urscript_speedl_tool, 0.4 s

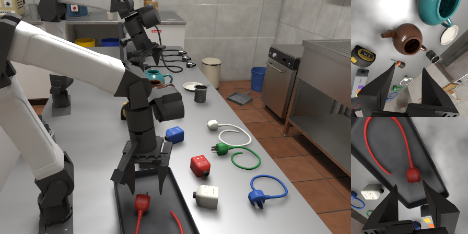R -51 446 478, 12 99 2, -99 12 10, 62. L -91 341 1041, 42 91 4, 75 -38 55, 66. Camera 507, 2 47 88, 100 -3 0

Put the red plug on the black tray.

speedl(in_tool([-0.006, -0.028, -0.187, 0.21, -0.07, 0.01]), a=5) # right
rq_move(44) # right
speedl(in_tool([0.000, 0.000, 0.000, 0.00, 0.00, 0.00]), a=5) # left
rq_move(30) # left
